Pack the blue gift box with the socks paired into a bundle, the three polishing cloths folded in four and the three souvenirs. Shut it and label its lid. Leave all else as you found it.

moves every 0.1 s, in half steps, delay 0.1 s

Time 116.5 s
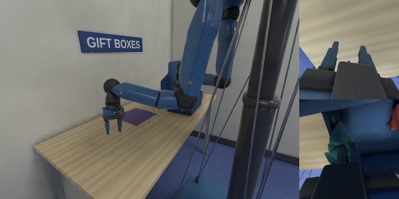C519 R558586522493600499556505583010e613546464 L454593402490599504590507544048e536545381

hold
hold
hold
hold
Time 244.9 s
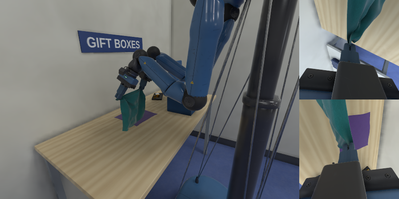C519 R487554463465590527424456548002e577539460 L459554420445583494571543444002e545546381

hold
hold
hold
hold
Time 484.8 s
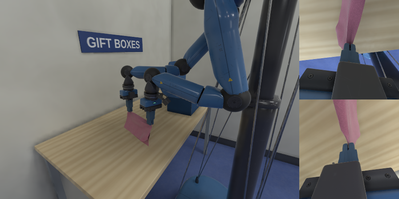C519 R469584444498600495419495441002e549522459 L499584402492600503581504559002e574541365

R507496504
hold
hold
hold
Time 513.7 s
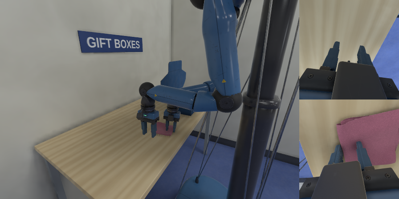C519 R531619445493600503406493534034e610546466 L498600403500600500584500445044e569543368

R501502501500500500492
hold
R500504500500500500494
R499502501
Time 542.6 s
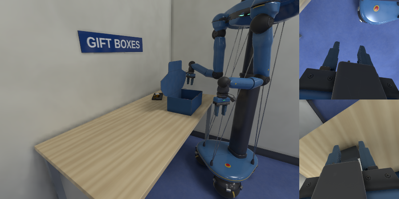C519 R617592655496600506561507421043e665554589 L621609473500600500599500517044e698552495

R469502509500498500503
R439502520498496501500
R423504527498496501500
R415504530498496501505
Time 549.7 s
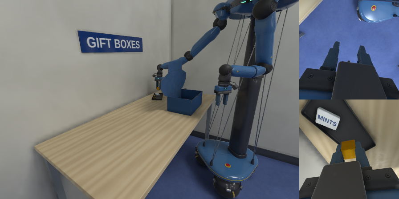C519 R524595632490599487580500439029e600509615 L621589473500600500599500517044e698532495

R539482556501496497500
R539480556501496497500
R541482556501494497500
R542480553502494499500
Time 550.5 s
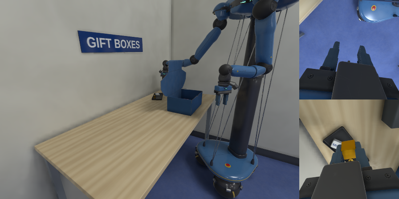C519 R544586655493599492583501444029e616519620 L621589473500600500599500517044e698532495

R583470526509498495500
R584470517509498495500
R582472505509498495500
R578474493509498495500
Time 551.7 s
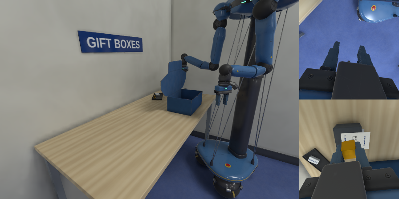C519 R595571647500600506586503449029e657535598 L621589473500600500599500517044e698532495

R539490454505492496500
R518492443508490497500
R505492430508488497500
R500494423508486497500
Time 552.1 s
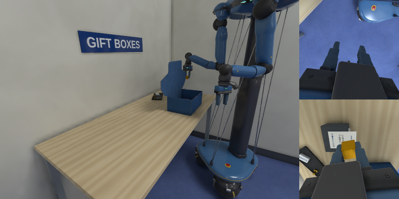C519 R605569635502599512589504454029e668534591 L621589473500600500599500517044e698532495

R508498427504482499500
R517500435500478500500
R523500439498478501500
R525500438498478501500
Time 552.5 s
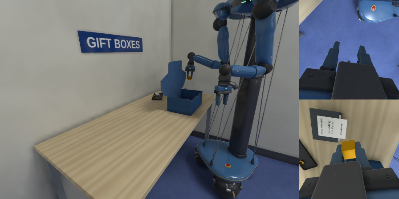C519 R607568620501599515595504468029e679533590 L621589473500600500599500517044e698532495

R520500436496474499500
R513502434494470500500
R507504430491468499500
R504504428491468499500
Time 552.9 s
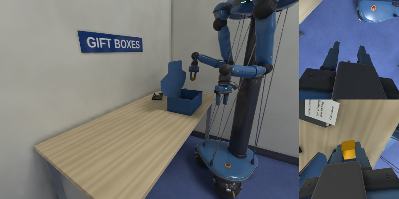C519 R611568605498599513599504488029e688530593 L621589473500600500599500517044e698532495

R501504425491466499500
R500506422490466497500
R495508419490466497500
R490510419490466497500
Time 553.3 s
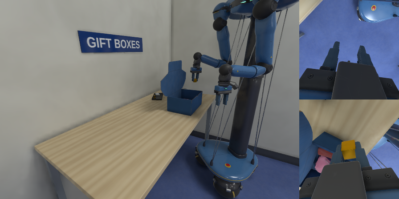C519 R611570589497600506599502513029e689530601 L621589473500600500599500517044e698532495

R484512419490466497500
R479512423490468497500
R473512423492468496500
R466510423495470498500
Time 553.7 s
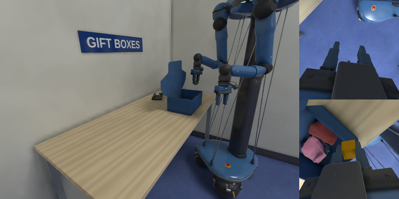C519 R608572574498600500594502535029e680532604 L621589473500600500599500517044e698532495

R461510420495470498500
R458510417493470498500
R458510417495472498500
R463508424495474498500
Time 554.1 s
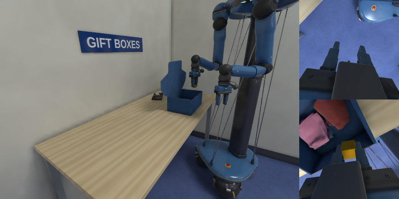C519 R599575554501600496582501557029e666535599 L621589473500600500599500517044e698532495

R475504454496484499500
R491500486498494501500
hold
hold
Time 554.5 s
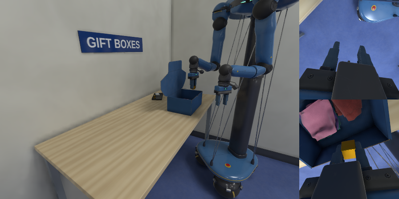C519 R594576546502600495576502566029e657535593 L621589473500600500599500517044e698532495

hold
R487506475497488499500
R476512451497476499500
R480516454497472499500
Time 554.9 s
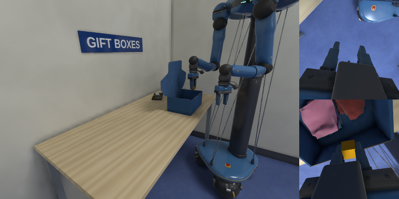C519 R593577543503600494571502570029e656535592 L621589473500600500599500517044e698532495

R487520471495472498500
R497528486497480497500
R503538497498492494500
R506552498498496494500
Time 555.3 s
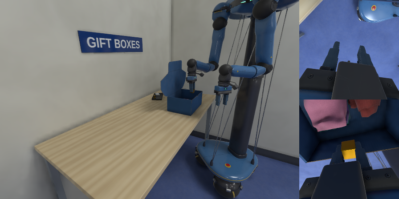C519 R590582537506600493559502581029e651534588 L621589473500600500599500517044e698532495

R506562498498496494500
R504564499498496494500
R504562499498498494500
R504556499499498496500
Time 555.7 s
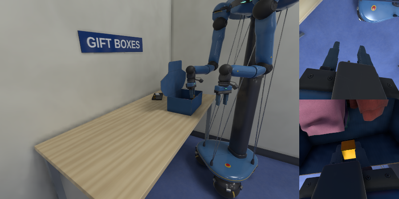C519 R592596537511599492556500583029e650534588 L621589473500600500599500517044e698532495

R504550499499500498500
R504546499499500498500
R504544499
R504536499497500499500
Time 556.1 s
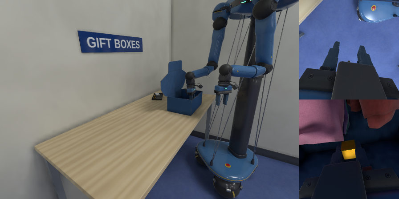C519 R592608536514599491556499583029e648534587 L621589473500600500599500517044e698532495

R501528497
R499516498
hold
hold
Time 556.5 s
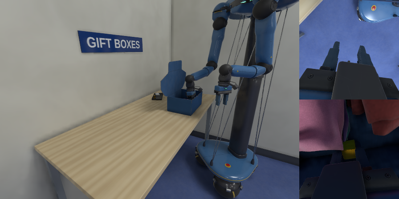C519 R593613536514599490556500583029e647533586 L621589473500600500599500517044e698532495

hold
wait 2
R500506500
R500514500
R500516500
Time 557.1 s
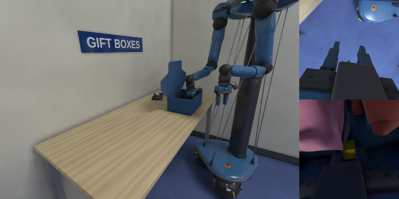C519 R593614536514599490556500583029e647533586 L621589473500600500599500517044e698532495

R500512500
R500506500
R503502501500500500510
hold
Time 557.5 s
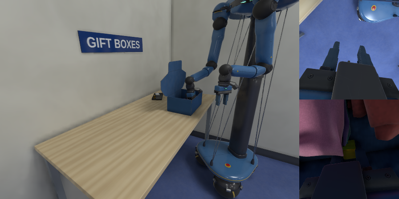C519 R593617536514599490556500583029e646533585 L621589473500600500599500517044e698532495

hold
hold
hold
hold
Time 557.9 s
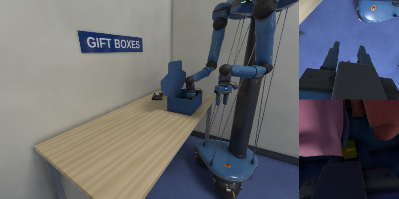C519 R593617536514599490556500583039e646533586 L621589473500600500599500517044e698532495

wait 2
R498480501
R496460501
R496450501503500501500
R499446503
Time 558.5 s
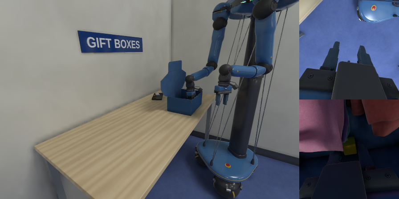C519 R592612536514599490556500583039e647533586 L621589473500600500599500517044e698532495

R499444503501500502500
R496444501501500502500
R496440501501502504500
R496436501502504506500
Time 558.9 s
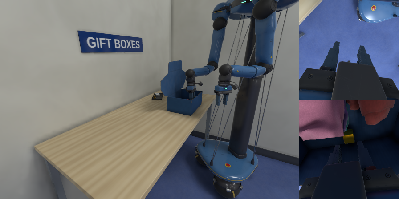C519 R592600537512599491556500583039e649534588 L621589473500600500599500517044e698532495

R496434501502504506500
R496436501502504506500
R497444503502502506500
R498454505502504506500
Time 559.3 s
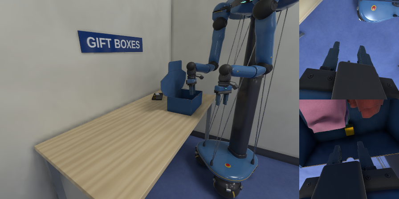C519 R591586537507599492558502581039e651534589 L621589473500600500599500517044e698532495

R500468511501514504500
R507478521503524503500
R518482538505530502500
R526484555504530501500
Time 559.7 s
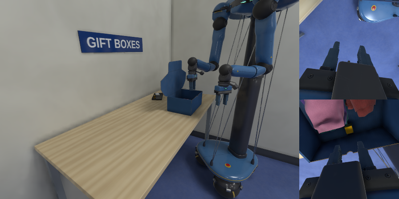C519 R591578540503600493566503575039e653534590 L621589473500600500599500517044e698532495

R534486566503528501500
R539488575503528503500
R540490581505530502500
R540490581504530501500
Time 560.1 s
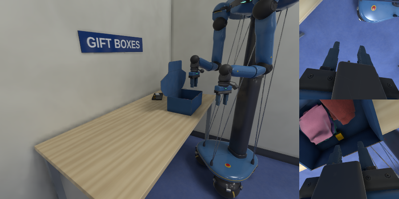C519 R598575553500600495581502558039e664535598 L621589473500600500599500517044e698532495

R539490580504528501500
R536490576505528502500
R529490575507532502500
R522488575509534501500
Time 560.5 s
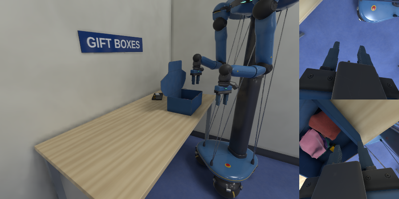C519 R607572571498600498592502539039e679533604 L621589473500600500599500517044e698532495

R515488578509532501500
R509488580510532503500
R505490579510534503500
R500494578510534503500
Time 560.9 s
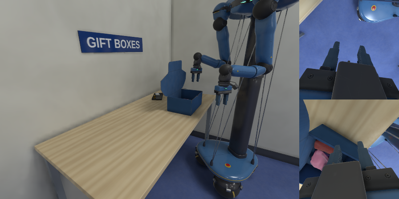C519 R611570588497600504599502514039e688530601 L621589473500600500599500517044e698532495

R497494575509532501500
R494496574509532501500
R489498572509532501500
R484498569509530501500
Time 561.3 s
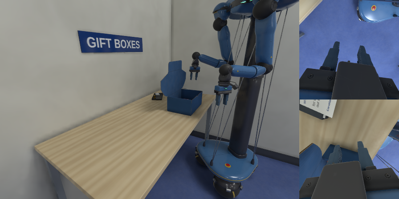C519 R611568605498599511599503489039e689530594 L621589473500600500599500517044e698532495

R478498565506526500500
R476500564502524499500
R475500562502524499500
R478500563500522500500
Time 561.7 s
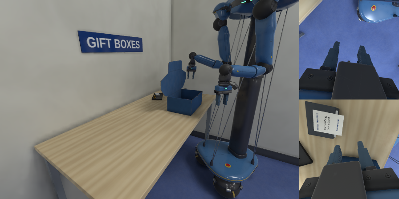C519 R607568619500599514595504468039e680532590 L621589473500600500599500517044e698532495

R487502570498518501500
R498504577494514502500
R496506573492514503500
R487508564492514503504
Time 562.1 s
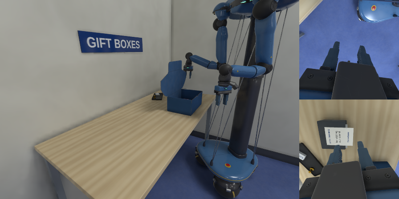C519 R605569634502599511589503455039e670534590 L621589473500600500599500517044e698532495

R465510551495516504500
R444512539498520505509
R426514537498522505500
R414516539498522505513
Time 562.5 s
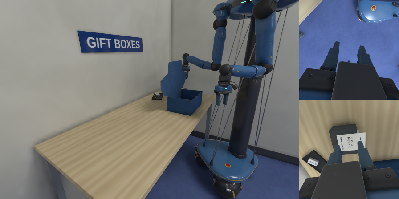C519 R598571646500600506582503443039e659535597 L621589473500600500599500517044e698532495

R408518541498522507500
R408522539498522507504
R411522536498522507500
R420520531498522507500
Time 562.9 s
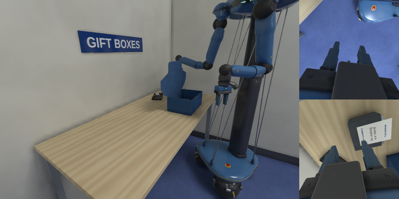C519 R578576655497600504571505430056e644532607 L621589473500600500599500517044e698532495

R451512517498514505500
hold
hold
hold
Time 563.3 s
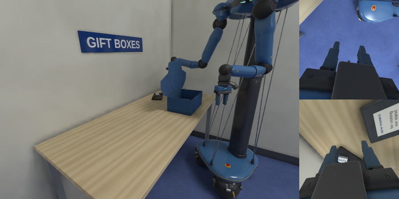C519 R567579659495600503563506423056e635530613 L621589473500600500599500517044e698532495

hold
hold
R463514503498510505503
R425528503494518508505
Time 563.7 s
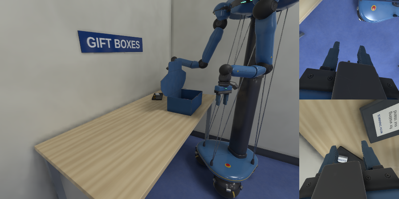C519 R567578659494600503564506423056e636530612 L621589473500600500599500517044e698532495

R408536492492522507500
R402538480491522510507
R398540470491522510500
R401538465491522510503
